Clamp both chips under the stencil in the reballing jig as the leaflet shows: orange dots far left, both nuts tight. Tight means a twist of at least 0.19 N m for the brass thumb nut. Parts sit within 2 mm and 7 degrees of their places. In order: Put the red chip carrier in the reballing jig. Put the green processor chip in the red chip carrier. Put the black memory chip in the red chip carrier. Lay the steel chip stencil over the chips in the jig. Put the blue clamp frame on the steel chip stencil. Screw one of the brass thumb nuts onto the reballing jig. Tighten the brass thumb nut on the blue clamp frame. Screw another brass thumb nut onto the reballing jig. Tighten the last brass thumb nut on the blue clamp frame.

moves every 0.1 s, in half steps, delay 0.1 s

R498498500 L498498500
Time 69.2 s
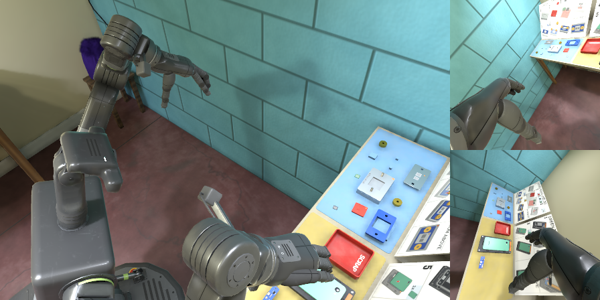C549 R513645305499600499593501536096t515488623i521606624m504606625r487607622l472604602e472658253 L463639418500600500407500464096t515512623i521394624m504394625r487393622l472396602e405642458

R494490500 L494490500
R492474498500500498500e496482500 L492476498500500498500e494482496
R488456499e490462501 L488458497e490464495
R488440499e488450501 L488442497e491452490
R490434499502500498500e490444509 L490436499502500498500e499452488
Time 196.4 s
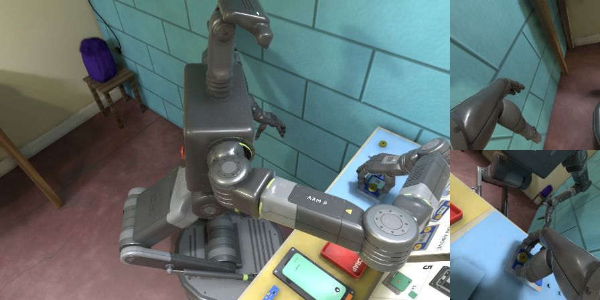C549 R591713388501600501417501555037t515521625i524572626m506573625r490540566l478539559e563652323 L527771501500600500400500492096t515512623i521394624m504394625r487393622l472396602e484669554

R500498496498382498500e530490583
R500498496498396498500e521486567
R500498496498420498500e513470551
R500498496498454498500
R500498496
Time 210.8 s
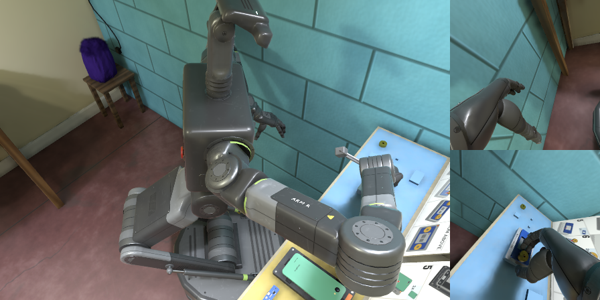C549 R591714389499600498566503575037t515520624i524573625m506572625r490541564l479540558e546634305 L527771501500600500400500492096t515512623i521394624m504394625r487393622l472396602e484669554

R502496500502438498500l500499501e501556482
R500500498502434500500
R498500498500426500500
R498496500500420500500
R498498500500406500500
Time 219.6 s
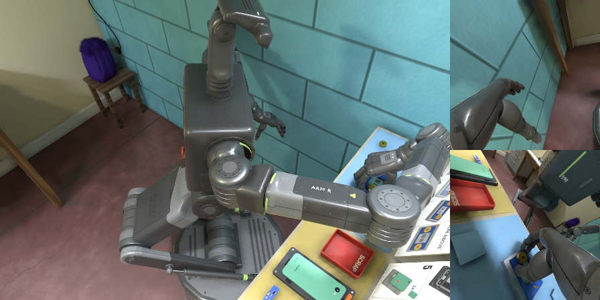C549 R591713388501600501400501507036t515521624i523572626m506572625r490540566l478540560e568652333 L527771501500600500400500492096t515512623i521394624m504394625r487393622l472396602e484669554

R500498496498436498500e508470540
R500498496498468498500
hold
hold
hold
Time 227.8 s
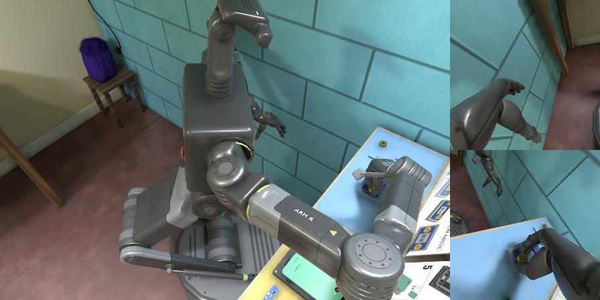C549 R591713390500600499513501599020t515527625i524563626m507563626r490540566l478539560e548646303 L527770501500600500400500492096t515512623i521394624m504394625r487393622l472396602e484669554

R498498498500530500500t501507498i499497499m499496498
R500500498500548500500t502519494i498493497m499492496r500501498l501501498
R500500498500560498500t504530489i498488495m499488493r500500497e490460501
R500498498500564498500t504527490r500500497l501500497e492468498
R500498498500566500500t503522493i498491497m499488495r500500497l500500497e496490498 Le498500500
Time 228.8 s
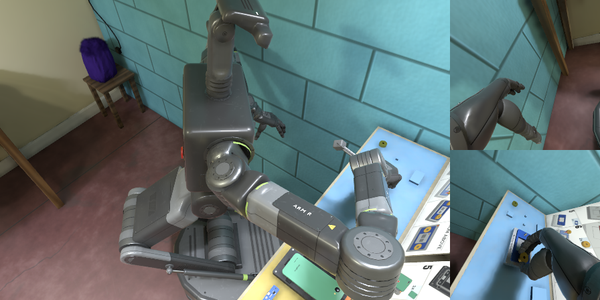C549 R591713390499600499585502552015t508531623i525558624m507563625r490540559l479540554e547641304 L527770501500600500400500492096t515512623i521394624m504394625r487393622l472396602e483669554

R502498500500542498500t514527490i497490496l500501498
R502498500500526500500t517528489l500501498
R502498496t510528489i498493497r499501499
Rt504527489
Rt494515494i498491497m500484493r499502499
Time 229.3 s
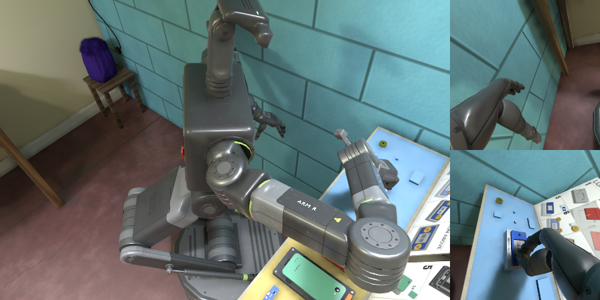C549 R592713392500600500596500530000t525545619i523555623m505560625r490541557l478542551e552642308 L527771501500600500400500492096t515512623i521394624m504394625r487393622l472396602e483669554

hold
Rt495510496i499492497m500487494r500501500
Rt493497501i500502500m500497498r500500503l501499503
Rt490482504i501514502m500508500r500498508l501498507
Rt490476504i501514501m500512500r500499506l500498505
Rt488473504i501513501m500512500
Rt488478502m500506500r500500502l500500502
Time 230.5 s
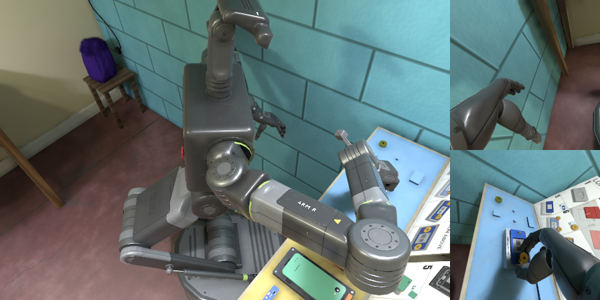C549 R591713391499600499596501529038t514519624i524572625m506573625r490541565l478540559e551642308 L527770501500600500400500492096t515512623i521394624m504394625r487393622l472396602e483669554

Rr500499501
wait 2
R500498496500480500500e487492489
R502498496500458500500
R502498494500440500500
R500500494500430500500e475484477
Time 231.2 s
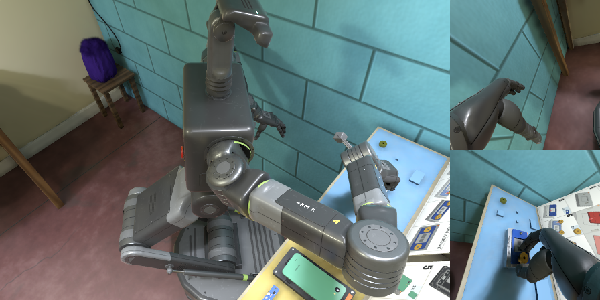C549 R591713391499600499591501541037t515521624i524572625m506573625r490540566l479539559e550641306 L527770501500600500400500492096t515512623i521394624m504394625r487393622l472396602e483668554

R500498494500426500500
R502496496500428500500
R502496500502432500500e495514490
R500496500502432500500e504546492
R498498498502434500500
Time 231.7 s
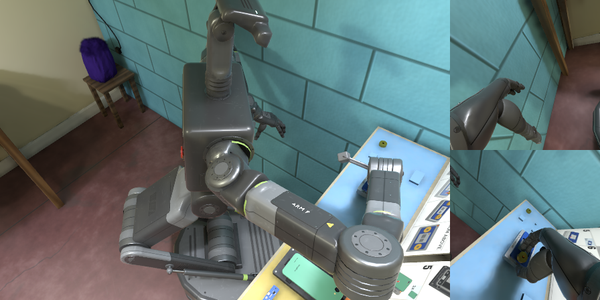C549 R591713390500600498553502585037t515521624i524572625m506573625r490540566l479539559e546639303 L527770501500600500400500492096t515512623i521394624m504394625r487393622l472396602e483669554

R498498498502436500500t500502500i500497500m500497500
R498498500500454500500t500504500i500495500m500495500
R498500500500474500500t500504500i500495500m500495500
R498500500500490500500t500504500i500495500m500495500
Rt500504500i500495500m500495500
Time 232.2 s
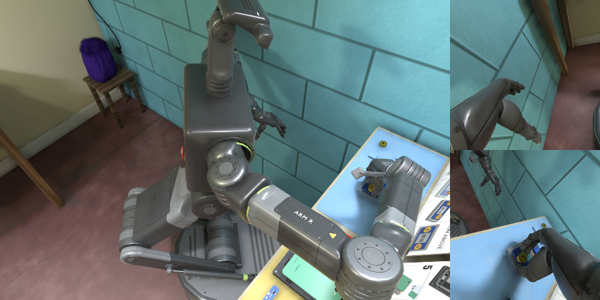C549 R591713389500600499514501599029t515524624i524568625m506569625r490540566l479539559e548647303 L527770501500600500400500492096t515512623i521394624m504394625r487393622l472396602e483669554

Ri500494500m500495500
R500498498500502500500t500504500i500494500m500495500
R500498498500514500500t500504500i500494500m500495500
R500500498500530500500t500501500i500498500m500499500
R498500498500548498500t501511497i498494497m500495497r500500499l500500499
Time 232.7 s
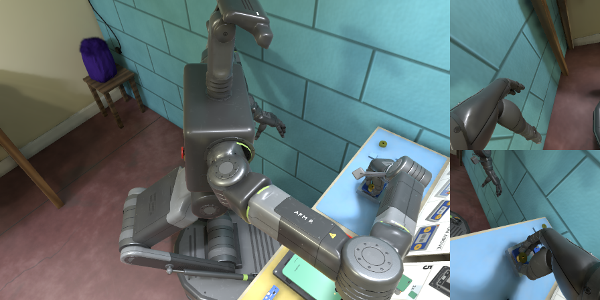C549 R591713390500600499515501599019t515528625i524561626m506562626r490540566l479539559e548647303 L527770501500600500400500492096t515512623i521394624m504394625r487393622l472396602e483669554

R498500498500560498500t503522492i497489495m499490495r500500497l500500497
R500498498500566500500t504529489i497485494m499486494e490462499
R500498498500568500500t506528489m499486493r500500497
R502498500500568500500t508527490r500500497l501501498
R504498498500570500500m499484492l501501498
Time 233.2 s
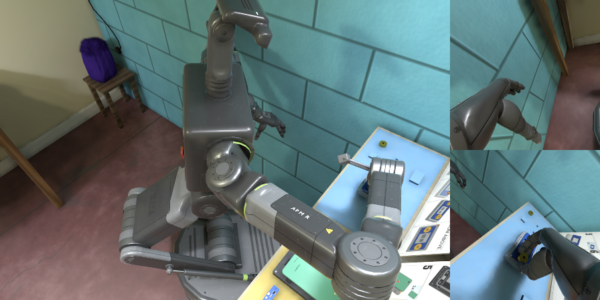C549 R590713390500600499558501581015t513531624i524559625m506563626r490540563l479539556e545641302 L527770501500600500400500492096t515512623i521394624m504394625r487393622l472396602e483669554

R506498498500570500500i497489495r500500497l501501498
R504498500500568500500r500501497l500500498
R504498500500558498500
R504498498500544498500t510527490r500501498l500500498e521496523
R504498496500524500500
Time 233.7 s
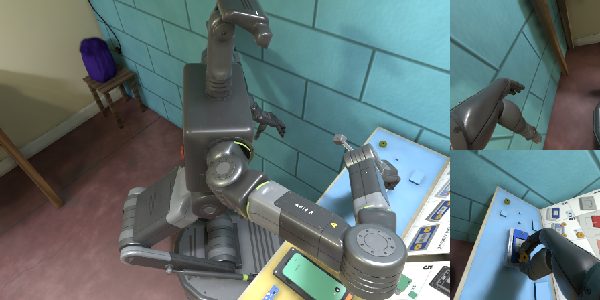C549 R591713391499600499592501540014t510531623i524557624m505563625r490541559l479540553e550642306 L527770501500600500400500492096t515512623i521394624m504394625r487393622l472396602e483669554

Rt513527489i498489496r500501498l500501498
hold
hold
R502498498500502500500t507514496i498495498m500492497
Rt499500500i499500500m500499500r500500501l500499501
Rt499499500i499501500m500501500
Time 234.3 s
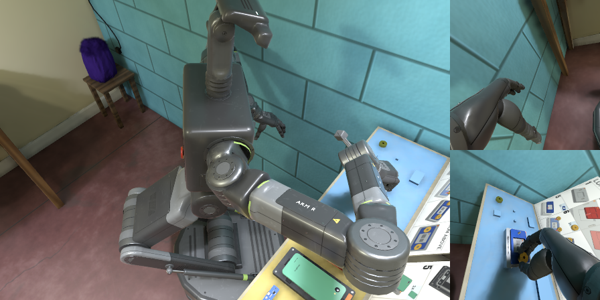C549 R591713390499600500595501530015t510531623i525558625m505563625r490542556l478541551e551641307 L527770501500600500400500492096t515512623i521394624m504394625r487393622l472396602e483669554

Rt500499500i500502500m500502500
Rt501499500i500502500m500502500
Rt501498500i500502500m500503500
Rt503493500i500511500m500508500r500500502l501500502
Rt505493500i500513500m501507500r500500504l500500503
Ri499510500r500499503l500499502
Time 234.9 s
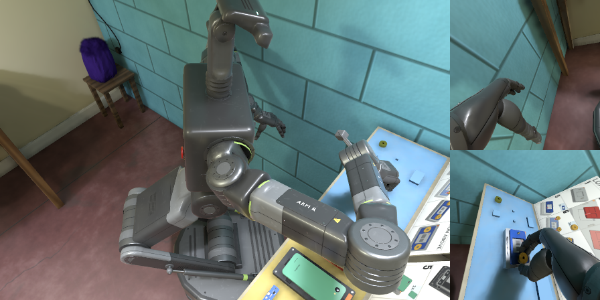C549 R592713390499600499596501529025t510525624i525564625m505568625r490541558l478540552e551641308 L527770501500600500400500492096t515512623i521394624m504394625r487393622l472396602e483669554

Rt503499500i499503500r500498504l500499505
Rr500498503l501499504
Rr500499503l501500504
Rt500500501r500500502
Rl500500501
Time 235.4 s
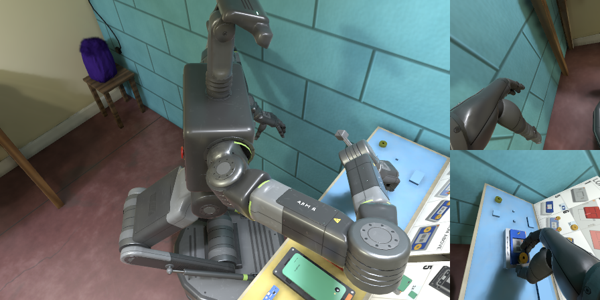C549 R592713390499600499596501529036t515521624i524573625m506572625r490539564l479539559e551641308 L527770501500600500400500492096t515512623i521394624m504394625r487393622l472396602e483669554

Rr500501501
Rr500501501
hold
R500498498500496500500
R500498498500480500500
R500498498500460500500
R500500496500442500500e475494475
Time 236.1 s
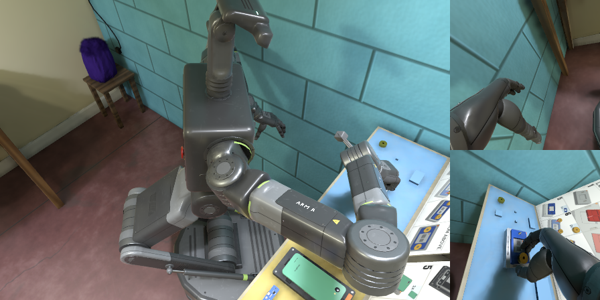C549 R591713390499600499593501537037t514521625i524573625m506572625r490540566l479539559e551641307 L527770501500600500400500492096t515512623i521394624m504394625r487393622l472396602e483669554

R500500494500432500500e477482481
R500500496500426500500
R502496498502428500500
R502498500502430500500e498518492
R500498500502432498500e501544490
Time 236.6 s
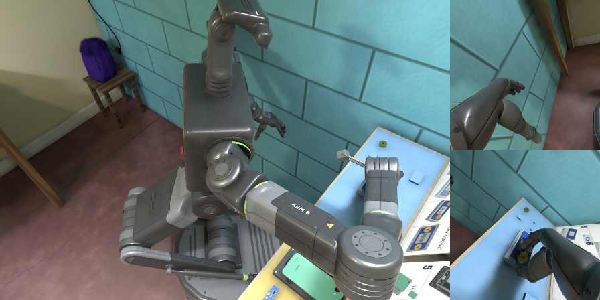C549 R591713390499600498558502581037t514521625i524573625m506572625r490540566l479539559e546638303 L527770501500600500400500492096t515512623i521394624m504394625r487393622l472396602e483669554

R498500498500434500500
R498498498500438500500t501504500i500499501m500497500
R498498500500454500500t501506500i500496501m500495500
R498500500502474500500t500506500
R500500498500490500500t500505500i500493500m500495500
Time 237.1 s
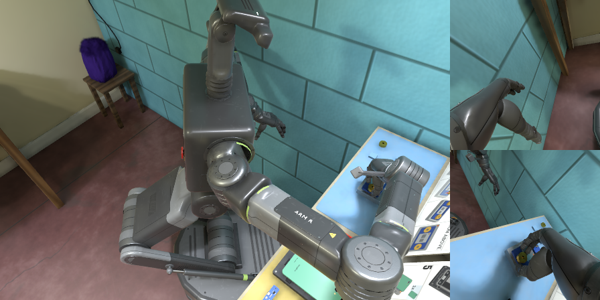C549 R591713390500600499515501599030t515525625i524570626m506569625r490540566l479539559e548647303 L527770501500600500400500492096t515512623i521394624m504394625r487393622l472396602e483669554

Rt500505500i500493500m500495500
Rt500501500i500493500m500495500
R500500500500502500500i500493499m500495500
R498500500500514500500t500499499m500495500
R498500498500530500500t500503499i500497499m500500499
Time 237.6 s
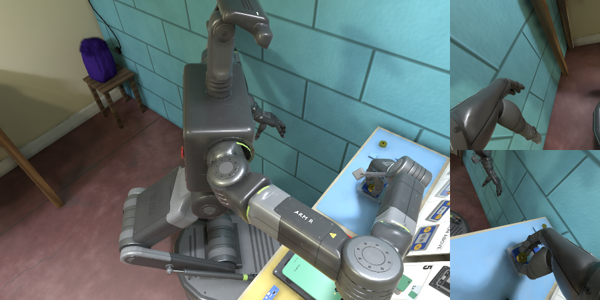C549 R591713390500600499513501599020t515527625i524562626m506562626r490540566l479539559e548648303 L527770501500600500400500492096t515512623i521394624m504394625r487393622l472396602e483669554

R498500496500548500500t501515496i499494498m500497498r500500499l500500499
R498500498500560500500t502525492i498489496m500491495r500500497l501500497
R498500498500566500500t504530489i497485495m499486494
R500500500500568500500r500500497l501501497
R500500500500568500500t508528489r500500497l500500498e505480510
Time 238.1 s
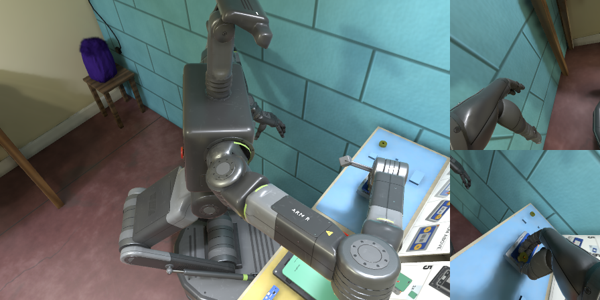C549 R591713390500600499549501587015t511531624i525560625m506562625r491540563l479539557e545643301 L527770501500600500400500492096t515512623i521394624m504394625r487393622l472396602e483669554

R502500500500568500500t511528489m500485493l500500498
R504498498500568500500t514528489r499500497l500500498
R504498498500568500500t517528489i496488495m500484492l500501498
R498498502500558500500i496486494m500487494r500501497l500501498
R496496504500542498500
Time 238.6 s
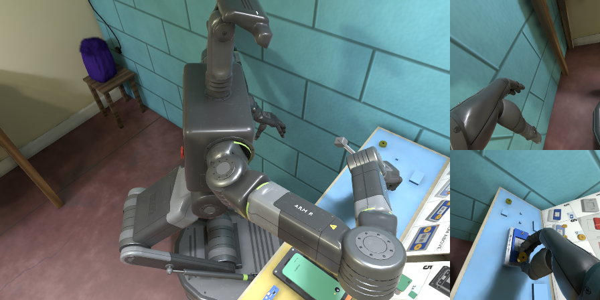C549 R592714390499600499590501543012t506532623i525560626m505559624r490540559l479540553e548642304 L527770501500600500400500492096t515512623i521394624m504394625r487393622l472396602e483669554

R496496504500524500500t519527489i496484493m500489495r500501498l500501498
hold
Rt521528489i496484493r499501499
hold
Rt522528488i495483493r500502499
Rt512515496i497492497m500494497r500501500
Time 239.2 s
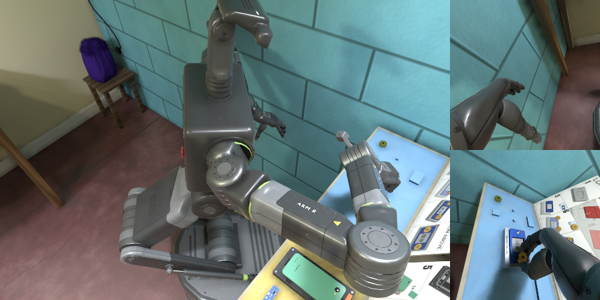C549 R592714390499600499595501530012t506532623i525559625m506560624r490542556l478541551e551642307 L527770501500600500400500492096t515512623i521394624m504394625r487393622l472396602e483669554

Rt499500500i500499500m500499500r500499500
R496496504500502500500t500499500i501500500m500501500
Rt501499500i500501500m500501500
Rt502499500i500502500m500502500
Rt502498500i500503500m500502500
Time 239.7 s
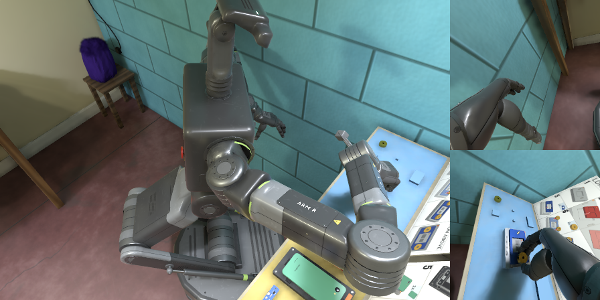C549 R592713390500600499596501529017t504530623i525561626m506562625r490541556l478541551e551642307 L527770501500600500400500492096t515512623i521394624m504394625r487393622l472396602e483669554

Rt505492501i500509500m500509500r500500502l500499503
Rt508490501i499510500m500513500r500499506
Rt507493501m500509500r500499505l501498504
R500500498t504498500m500502500l501499504
Rt502501500r500500502l500500503
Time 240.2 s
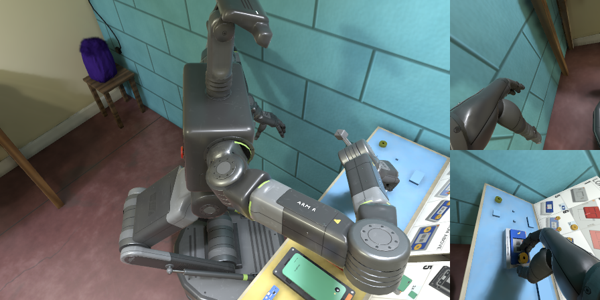C549 R591713391499600499596501529038t513520624i525571626m506574625r490540561l478540554e551642308 L527770501500600500400500492096t515512623i521394624m504394625r487393622l472396602e483669554

Rr500500502l500500503
Ri499500500r500500502
Rr500500502
Rr500500502l501500501
Rr500500502
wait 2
R500498498500480500500
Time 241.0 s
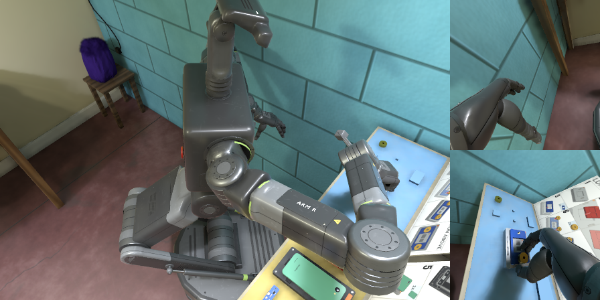C549 R591713390499600499596501529036t514521624i523572626m506573625r490540566l479539559e551642307 L527770501500600500400500492096t515512623i521394624m504394625r487393622l472396602e483669554

R500498498500458500500e479492479
R500498496500440500500
R500498494500430500500e475480479
R502498496500426500500
R502496496500426500500
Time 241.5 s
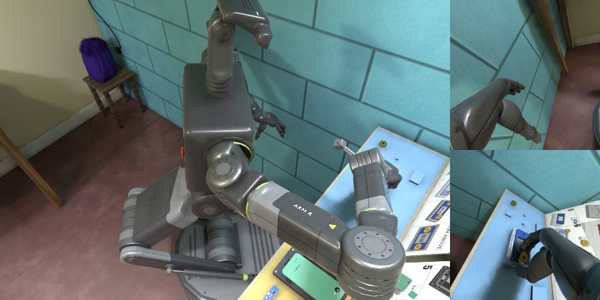C549 R591714390499600498580502560036t514521624i523572626m506573625r490540566l479539559e547640303 L527770501500600500400500492096t515512623i521394624m504394625r487393622l472396602e483669554

R502498500502430500500e495516490
R502498500502432500500e504544492
R500500498502434500500
R498498498500438500500t501502500i500496499m500498500
R496498500500454500500t501504500i500494499m500496500
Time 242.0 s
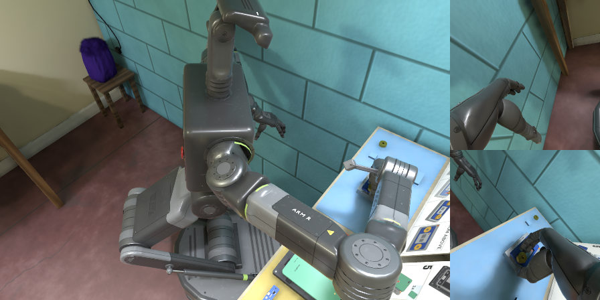C549 R591713389500600499533501594036t514521624i523572626m506573625r490540566l479539559e546645302 L527771501500600500400500492096t515512623i521394624m504394625r487393622l472396602e483669554

R496498502500474500500t500504500i500495500
Rt500504500i500497500m500496500
Rt500503500i500496500m500496500
R498500498t500503500i500496500m500496500
R498500498500502500500t500504500i500496500m501496500
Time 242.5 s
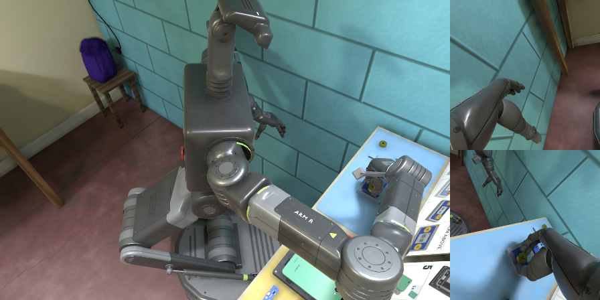C549 R591713390500600499512501599025t515526624i523566625m506567625r490540566l479539559e548648303 L527770501500600500400500492096t515512623i521394624m504394625r487393622l472396602e483669554

R498500498500514500500t500499500i500496500m501496500
R500500498500530500500i500496500m500496500
R500498500500548500500i500501500m500496500
R500498500500560500500t501511498i499496499m499496499r500500499
R498498500500566498500t502523494i498491497m499492496r500500497l500500498
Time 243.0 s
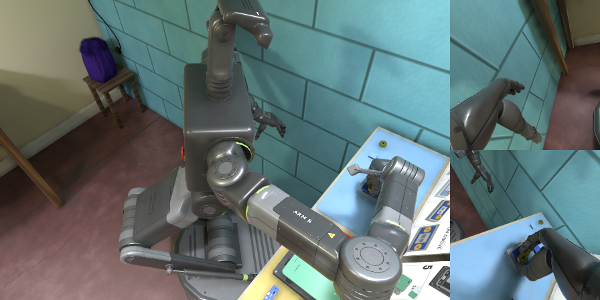C549 R591713390500600498530502596021t515526624i524562626m506563625r490540566l479539559e547646302 L527770501500600500400500492096t515512623i521394624m504394625r487393622l472396602e483669554

R496498500500566500500t503530489i498486495m499488494
R498498502500568500500t504524491i498488495m500489494r500500497l501500497
R500498502502568500500t506517495i499491497m500491496r500500497
R502498502502570498500t509520494i498491497m500488495l501501498e519500519
R502498502500568498500t512524491i498490496m499487494r500500497l500500498
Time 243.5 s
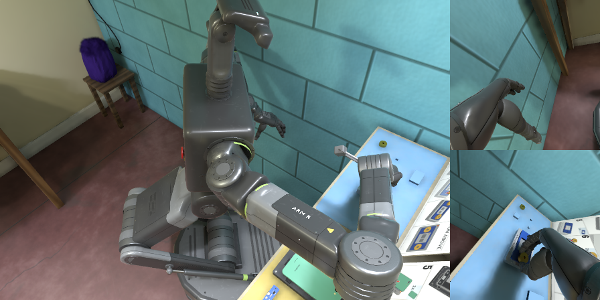C549 R591714390499600498575502566016t509531623i524559624m506563625r490540562l479539556e546642302 L527770501500600500400500492096t515512623i521394624m504394625r487393622l472396602e483669554

R502498502500556500500t514527490i497489496m499485494l500500498
R498498504500542500500i498488495m499487494r500501497l500500498
R498498504500524500500t515527489l500501498
Rr500501498l500501498
hold
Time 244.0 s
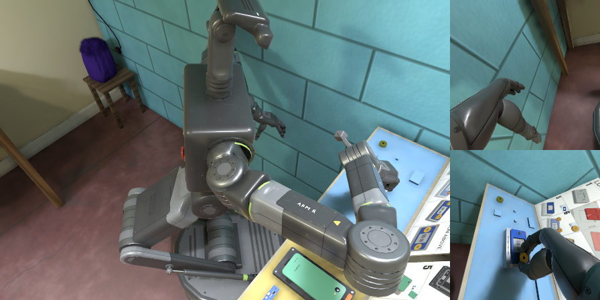C549 R591713390500600499595501530015t512530624i524558624m506562625r490541558l479540553e551642307 L527770501500600500400500492096t515512623i521394624m504394625r487393622l472396602e483669554

Rt511527489r500501499l500501499
R500498502
Rt506514496i498495498m500493497
Rt499500500i500500501m500499500r500499500l500499500
Rt500499500i500501500m500501500
Rt500499500i500502500m500501500
Rt501499500i500503500m500502500
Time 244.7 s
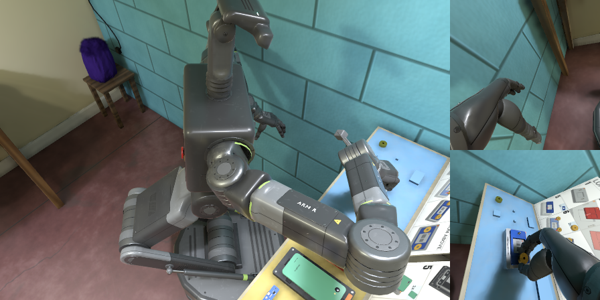C549 R592713391500600499596501530018t511528624i524559625m506563625r491541557l478541552e552642308 L527770501500600500400500492096t515512623i521394624m504394625r487393622l472396602e483669554

Rt501499500i500503500m500503500
Rt503493500i500510500m500509500r500499502l501499502
Rt504492500i500510500r500501505l501499505
Rt503495500i500508501m500505500r500500505
Rt501499500r500499504
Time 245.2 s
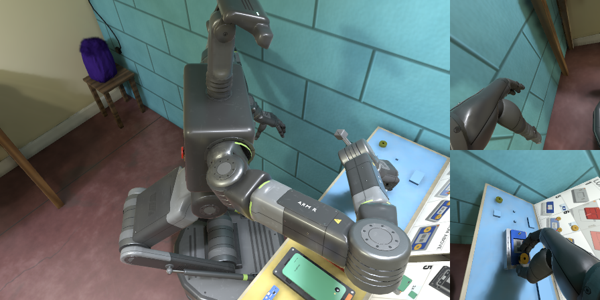C549 R592713391499600499596501530036t514520624i524570625m506572625r491540560l479539555e552642308 L527770501500600500400500492096t515512623i521394624m504394625r487393622l472396602e483669554

Rr500499503l500500502
hold
Rt500501500i499500500r499500502l500500502
Rl500500502
Rr500501502
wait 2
R500498496500480500500
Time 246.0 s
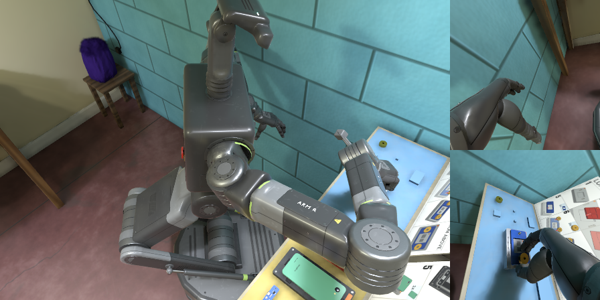C549 R591713391499600499596501530036t515521624i523572626m506572625r490540566l479539559e552642308 L527770501500600500400500492096t515512623i521394624m504394625r487393622l472396602e483669554

R500498496500460500500e477498473
R502498494500438500500e471486473
R502500494500428502500
R502498494502424500500e479480485
R500498496502426500500
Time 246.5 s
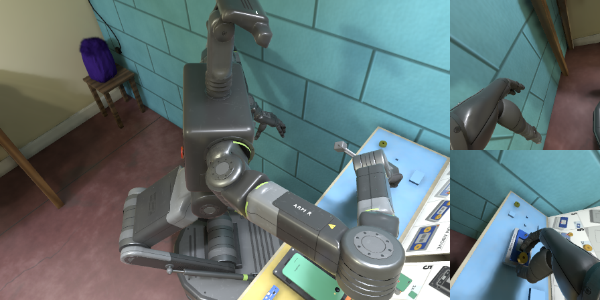C549 R591714390499600498575502566036t515521624i523572626m506572625r490540566l479539559e547640304 L527770501500600500400500492096t515512623i521394624m504394625r487393622l472396602e483669554

R502496498502428498500e498518494
R500498500502432500500e504546492
R500500498500434500500
R498496500502440500500t500503500i500496500m500496500
R496498500500458500500t500504500i500495500m500495500
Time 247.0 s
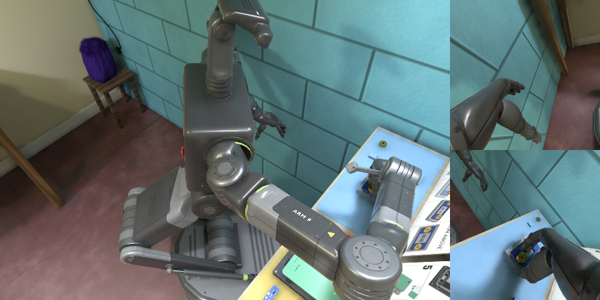C549 R591713389500600498527501596036t515521624i523572625m506572625r490540566l479539559e546645302 L527770501500600500400500492096t515512623i521394624m504394625r487393622l472396602e483669554

R496498500500476500500i500495500m500495500
Rt500503500i500495500m500495500
Rt500503500i500495500m500495500
Rt500503500i500494500m500495500
R498500498500504500500t500503500i500494500m500495500
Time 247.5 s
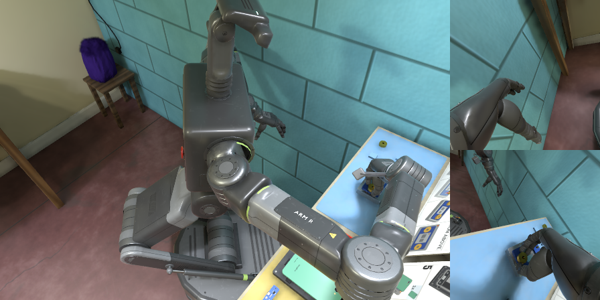C549 R591713389500600499512501599024t515526624i523564626m506565625r490540566l479539559e548648303 L527770501500600500400500492096t515512623i521394624m504394625r487393622l472396602e483669554

R498500500500518500500t500504500i500499500m500495500
R498500498500536500500t501506499i500496499m500497499r500500499
R500500498500552500500t502517495i499491496m499493496r500500497l500500498
R500500498500562500500t503527490i498486494m499487493l501500497
R500498500500566500500t504527490m499486493r500500497
